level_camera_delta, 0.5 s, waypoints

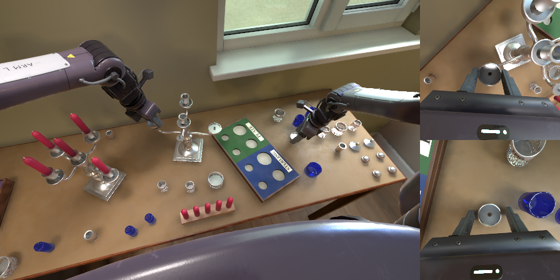R 373 699 488, -22 97 14, 53 0 85, 63. L -198 531 434, 14 97 22, 84 -1 -54, 45. Base. Camera 1498, 0 83 55, 100 0 0

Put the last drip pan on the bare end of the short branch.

R500502499500500500500 L500519499500500500493 B500500500
